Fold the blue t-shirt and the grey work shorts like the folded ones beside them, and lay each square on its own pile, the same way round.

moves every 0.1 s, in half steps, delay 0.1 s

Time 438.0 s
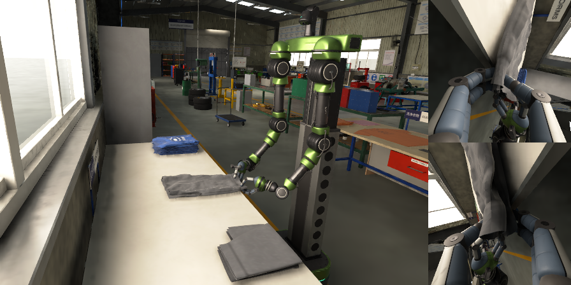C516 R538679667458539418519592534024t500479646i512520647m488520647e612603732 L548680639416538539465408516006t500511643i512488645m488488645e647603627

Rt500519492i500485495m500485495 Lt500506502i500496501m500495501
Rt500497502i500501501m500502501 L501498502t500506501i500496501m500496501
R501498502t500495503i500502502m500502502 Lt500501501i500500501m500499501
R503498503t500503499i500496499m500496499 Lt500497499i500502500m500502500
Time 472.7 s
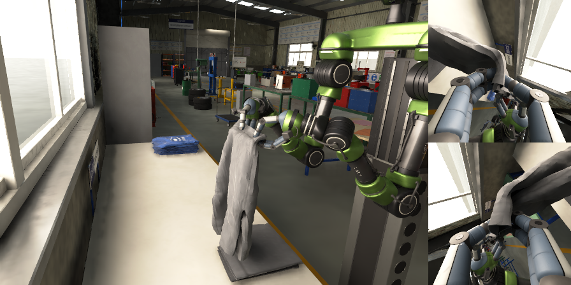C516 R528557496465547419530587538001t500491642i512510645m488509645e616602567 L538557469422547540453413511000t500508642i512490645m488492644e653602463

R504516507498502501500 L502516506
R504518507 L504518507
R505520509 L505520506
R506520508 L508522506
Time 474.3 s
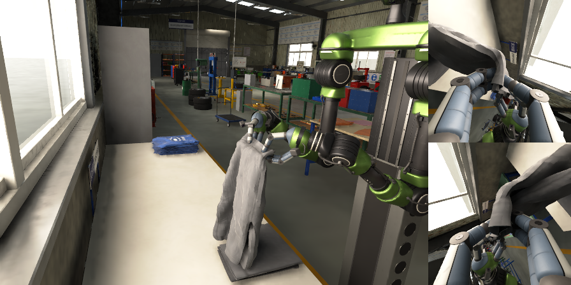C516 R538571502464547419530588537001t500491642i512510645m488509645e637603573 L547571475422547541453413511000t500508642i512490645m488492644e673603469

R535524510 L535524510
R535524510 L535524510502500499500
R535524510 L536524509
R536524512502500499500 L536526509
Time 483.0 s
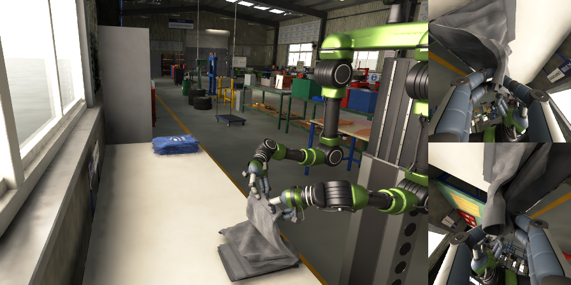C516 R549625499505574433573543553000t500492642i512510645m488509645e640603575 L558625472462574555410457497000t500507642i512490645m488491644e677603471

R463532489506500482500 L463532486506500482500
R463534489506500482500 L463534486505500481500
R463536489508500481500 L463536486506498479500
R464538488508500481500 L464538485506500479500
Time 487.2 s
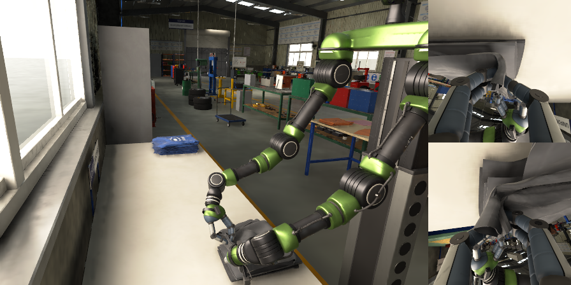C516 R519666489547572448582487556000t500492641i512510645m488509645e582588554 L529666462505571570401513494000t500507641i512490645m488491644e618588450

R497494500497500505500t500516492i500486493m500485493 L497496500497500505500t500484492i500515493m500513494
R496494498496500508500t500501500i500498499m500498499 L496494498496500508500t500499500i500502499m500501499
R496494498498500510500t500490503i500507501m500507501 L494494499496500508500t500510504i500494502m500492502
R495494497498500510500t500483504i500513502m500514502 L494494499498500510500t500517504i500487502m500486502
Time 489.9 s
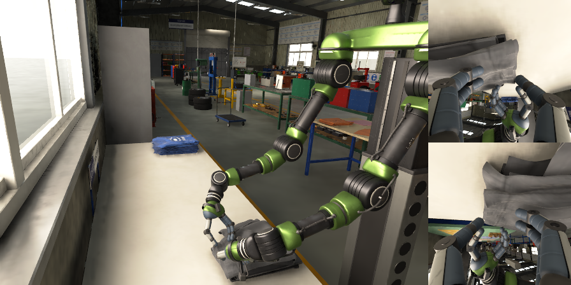C516 R514664487534576444582505557054t500464646i512535647m488535647e586591556 L524664461492575565400495493055t500536646i512465647m488464647e622591452

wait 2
R501492504497500503500 L505490496498500504500
R500482510497500505500 L506482492498500507500
R500472516496500511500 L508472488496500511500
R501466520496500514500 L511466485496500514500
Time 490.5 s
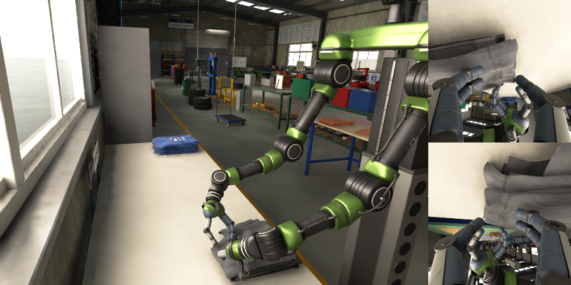C516 R514662488532576443582508556054t500464646i512535647m488535647e588592557 L524662459490576565401492493055t500536646i512465647m488464647e624592452

R499460524494500515500 L513460481494500515500
R499456527494500518500 L516456479494500518500
R500452528492500519500 L518452478492500519500
R501452530492500519500 L519452476494500521500
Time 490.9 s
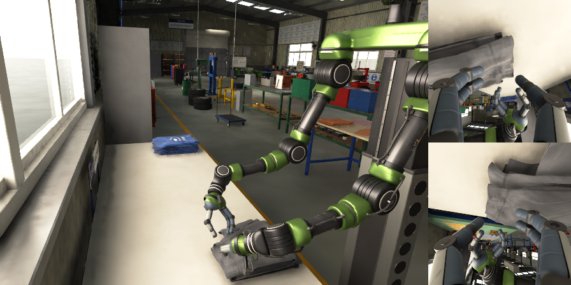C516 R513655491525577441581517556054t500464646i512535647m488535647e594595560 L526655456483577562402483494055t500536646i512465647m488464647e631595454

R503450532492500519500 L522450477494500521500
R504448533492500522500 L525448477494500521500
R505450535494500521500 L525450477494500521500
R507452533492500519500 L525452480494500521500
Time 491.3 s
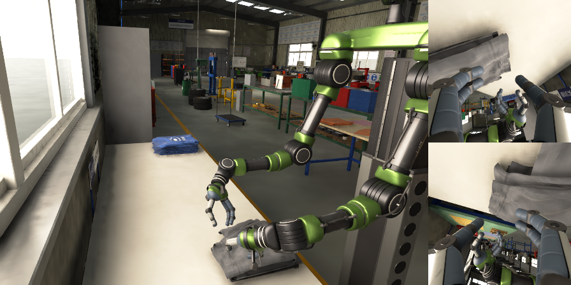C516 R513648496516577438578529555054t500464646i512535647m488535647e601598564 L529648452474577559404471495055t500536646i512465647m488464647e639598455

R507454531494500518500 L523454481494500518500
R507458528493500516500 L523460484493500516500
R506464523494500515500 L521464485496500514500
R507470518495500512500 L518470488497500513500
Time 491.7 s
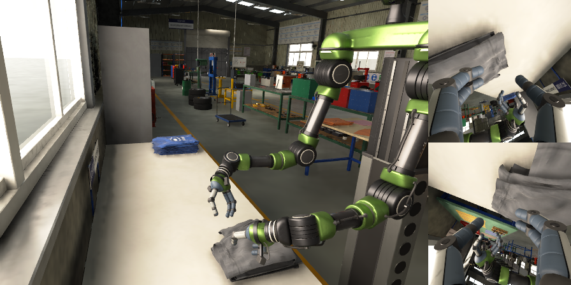C516 R514641501508575435575538554054t500464646i512535647m488535647e607600566 L532641449467576556407462496055t500536646i512465647m488464647e645600457

R506480513
L507490496498500504500
hold
hold
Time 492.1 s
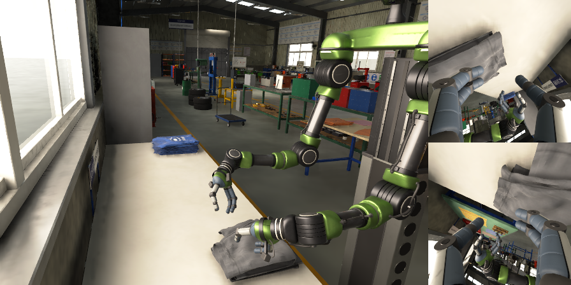C516 R514639502506575434574541553054t500464646i512535647m488535647e609601567 L533639448464575555409459496055t500536646i512465647m488464647e647601457

hold
R510498502501500502500t500503500i500497500m500497500 L508498506t500497500i500503500m500504500
R519498505t500508498i500495499m500495499 L516498513498500501500t500492498i500506499m500506499
R531500506503500503500t500503500i500497500m500497500 L525498521497500500500t500497500i500503500m500503500
R539500507t500509498i500493499m500493499 L532498526496500501500t500491498i500507499m500507499
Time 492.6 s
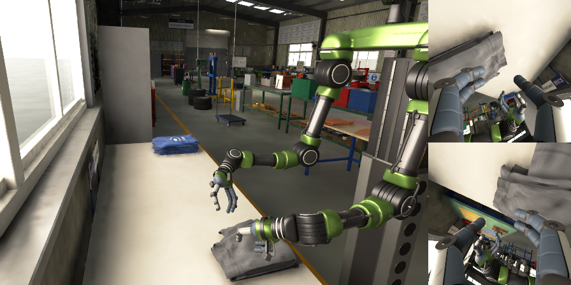C516 R516639503506575434574541553046t500469645i512532646m488532646e611601568 L535639449464575555409459496045t500531645i512469646m488469646e649601458

R546500509504500502500t500498500i500501500m500500501 L538500531496500501500t500502500i500499500m500499500
R550502511504500502500m500501500 L542502533494500499500
R556502511505500503500 L546502537494500499500t500505501
R560504513505500503500t500498501 L550504539494500499500
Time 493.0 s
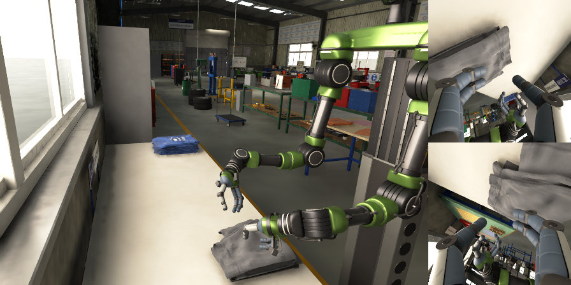C516 R523639504505577436573541554046t500468645i512531646m488531647e616602569 L540639454464577553409459497046t500532645i512469646m488469646e654602461

R564504512507500505500m500501500 L554504544493500501500
R567506512505500506500 L555506545493500501500
R570506512505502506500 L558506545493500501500
R570508512507502505500 L559508547493500501500
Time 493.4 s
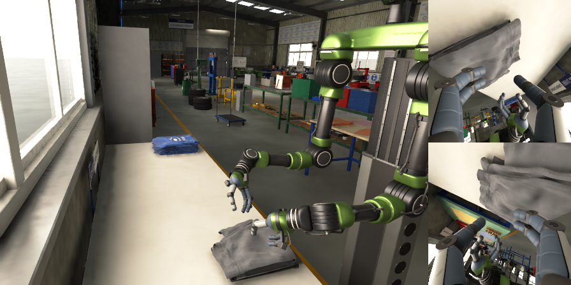C516 R534640506502579439572541555048t500467646i512532646m488532646e629603572 L549640461464579549409459499048t500533645i512468646m488468646e666603467

R571510514507500505500 L559510547493498501500
R570512512507500505500 L559512547492498499500
R570514512507500505500 L559514547492500499500
R570516512 L558516545492500499500
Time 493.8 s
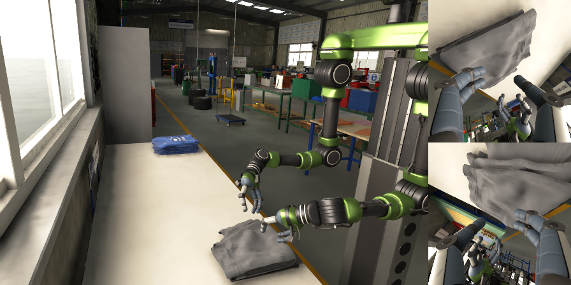C516 R545642508499581442571541557048t500467646i512532646m488532646e641603575 L559642468463581545409459500048t500533645i512468646m488468646e677603471

R567520512505500503500 L555520545493500501500
R566524511507500505500 L554524544493500501500
R562528509 L551528541493500501500
R559530509505500506500 L550530539493500501500
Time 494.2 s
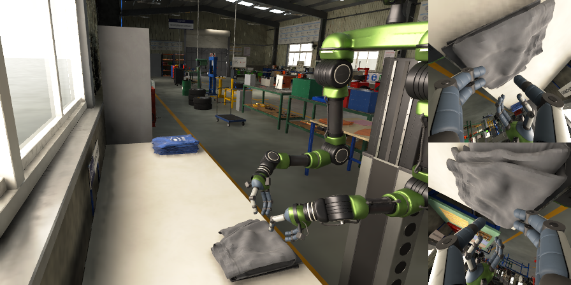C516 R555646510497583444571541558048t500467646i512532646m488532646e651601578 L567646475463583542409459502048t500533645i512468646m488468646e687601473

R554532510504502505500 L546532537493500501500
R550532508505502503500 L542530533494500499500
R545528507505500503500 L537528529494500499500
R539526507 L532526526
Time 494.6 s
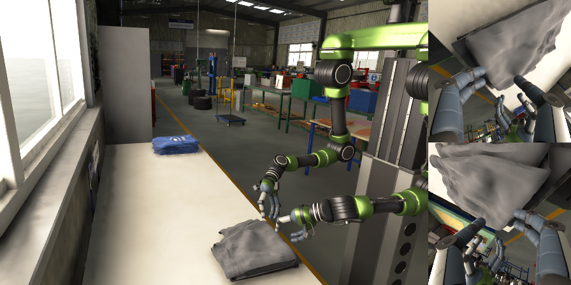C516 R562650511495584446570541558048t500467646i512532646m488532646e656599581 L573650480463584539409459503048t500533645i512468646m488468646e693599472

R534522506503500503500 L528524521497498500500
R527518504 L522520518497498500500
R518512503
R510506502501500502500
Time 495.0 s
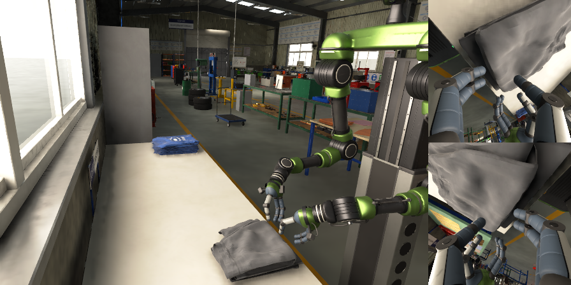C516 R567654512494585448570541559048t500467646i512532646m488532646e661597584 L577654483463585537409459503048t500533645i512468646m488468646e698598471

hold
L501500502
R500500500
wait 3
R500500500 L500500500
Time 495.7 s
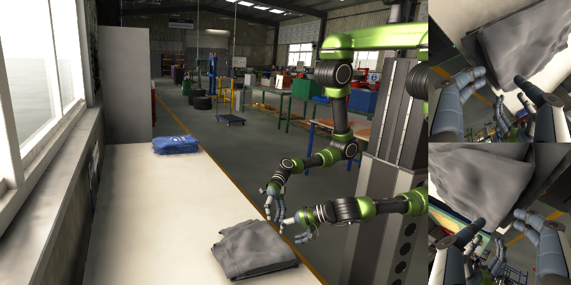C516 R568654512494585448569541559048t500467646i512532646m488532646e661597585 L578655484463585537409459503048t500533645i512468646m488468646e699598470

R500502500
hold
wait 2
R500504500t500504499i500496500m500496500 L500504500t500496500i500504500m500504500
R502508499t500505499i500497500m500497500 L500510500t500496499i500503500m500503500
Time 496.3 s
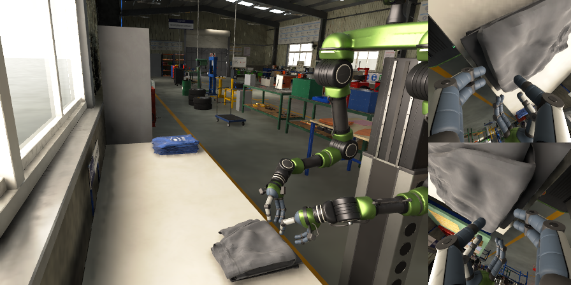C516 R568655512494585448569541559047t500468646i512532646m488531646e661597585 L578655484463585537409459503047t500533645i512469646m488468646e698598470

R503514500t500515496i500490498m500489498 L501516502t500485496i500511498m500511498
R504520502t500503500i500498500m500498500 L501520502t500497500i500502500m500502500
R503524503t500512497i500490498m500490498 L501524502t500488497i500510498m500510498
R503528503t500494502i500502501m500503501 L500528500t500506502i500497501m500497501
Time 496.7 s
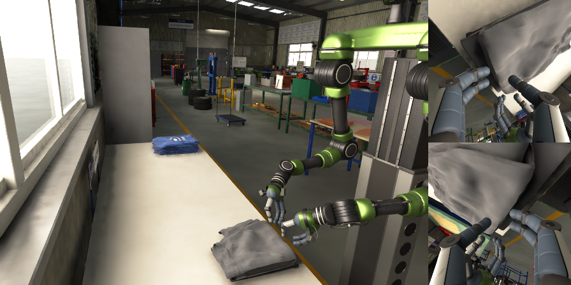C516 R568658512494585448569541559030t500477644i512525645m488524646e661597585 L578658484463585537409459503031t500523644i512476645m488475646e698598470

R503530503i500503501m500504501 L501530502
R503532503 L501532502
R504532502 L501534502
R504532502 L500532500
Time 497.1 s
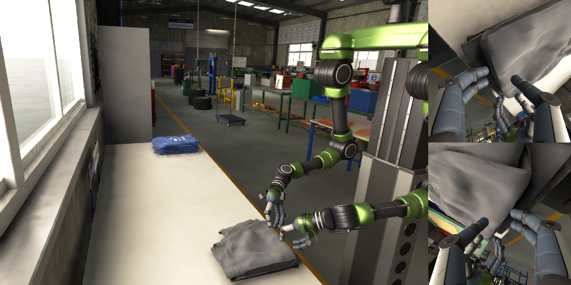C516 R568662513494585448569541559039t500472645i512527646m488527646e660597584 L578662484463585537409459503039t500529645i512473646m488473646e697598470

R504530502 L500530500
R504528502 L500526500
R503522503 L501522502
R503516503 L501516502
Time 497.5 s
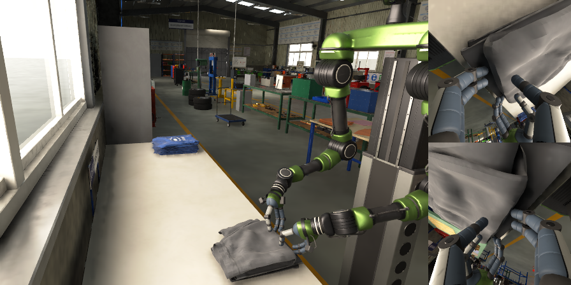C516 R569667513494585448569541559039t500471645i512528646m488528647e659598584 L577667484463585537409459503040t500529645i512473646m488472646e696599470

R501510502 L501510502
hold
hold
hold
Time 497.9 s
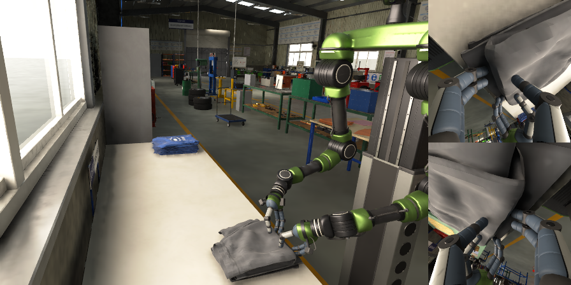C516 R569669513494585448569541559039t500471645i512528646m488528647e659598584 L577669484463585537409459503039t500529645i512473646m488472646e695599470

Rt500502500i500498500m500498500 Lt500498500i500501500m500502500
Rt500504499i500497499m500497499 L500500500t500495499i500503500m500503500
Rt500501500i500499500m500498500 Lt500488497i500508498m500509498
Lt500482494i500514496m500514496
Rt500501501i500498501m500498501 Lt500501501i500500501m500500501
R500500500t500505499i500497500m500497500 L500500500
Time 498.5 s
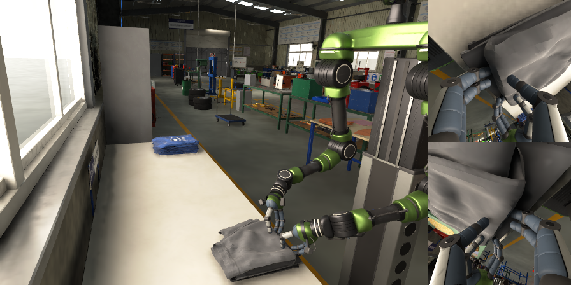C516 R569669513494585448569541559036t500473645i512526646m488526646e659598584 L577669484463585537409459503016t500515642i512482644m488483644e695599470

Rt500502500i500498500m500499500 Lt500510503
Rt500504499i500497499m500496499
Rt500508498i500494498m500493498 Lt500501501i500499500m500501500
Rt500515495i500489497m500488497 L500498500t500495499i500504499m500504499
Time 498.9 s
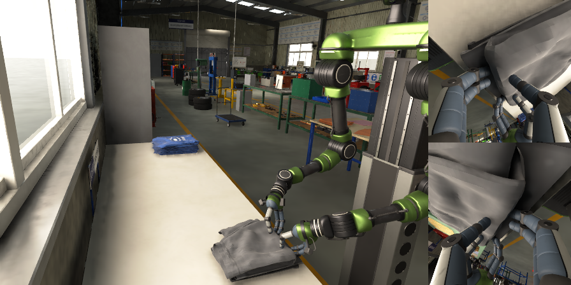C516 R569669513494585448569541559029t500477645i512523646m488522646e659598584 L577669484463585537409459503032t500525645i512476647m488476647e695599470

R500498500t500516494i500487496m500487496 Lt500488497i500509498m500510497
Rt500509497i500492498m500492498 Lt500482494i500514496m500514496
Rt500500501i500497500m500498500 Lt500503501i500498501m500498501
R500500500t500496503i500501502m500502502 L500500500t500509503m500493502
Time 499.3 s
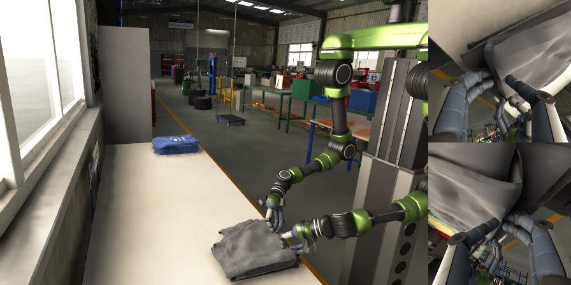C516 R569669513494585448569541559002t500492640i512512643m488510643e659598584 L577669484463585537409459503009t500513642i512485644m488487644e695599470

Rt500496503i500502502 L500500500t500510504i500494502m500493502
R500500500t500494503i500503502m500504502 Lt500503502i500499501m500498501
Rt500492503i500505502m500507502 Lt500499500
Rt500491502i500506501m500507501 Li500501500
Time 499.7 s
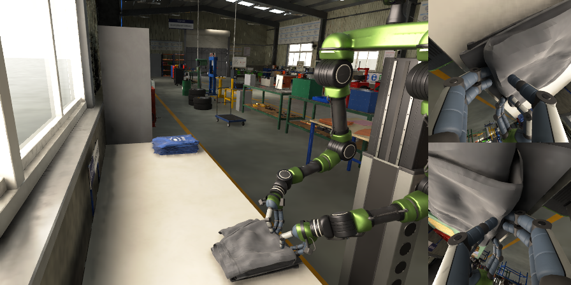C516 R568669513494585448569541559011t500486644i512515645m488514645e659598584 L577669484463585537409459503026t500523646i512479647m488480647e694599470

Rt500494501i500505501m500505501
hold
Rt500503500i500498500m500499500 L500498500t500497499i500503499m500503499
R500498500t500509498i500493499m500494499 Lt500490497i500508498m500508498
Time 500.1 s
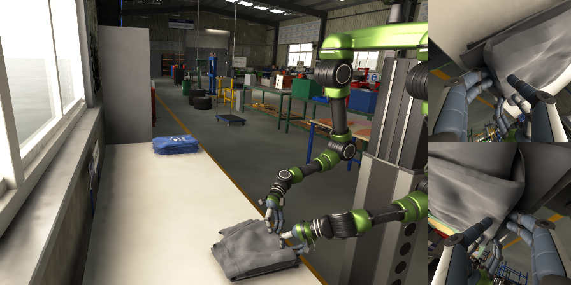C516 R568669513494585448569541559023t500480645i512519647m488519646e659598584 L577669484463585537409459503023t500521645i512480647m488480647e694599470

Rt500502500i500498500m500498500 Lt500484494i500513496m500513496
Rt500506498i500495499m500494499 L500500500t500484493i500513495m500513495
R500500500t500506498i500494498m500494498 L500500500t500492497i500508498m500507498
Rt500508497i500493498m500493498 L500500500t500496499i500505499m500503500
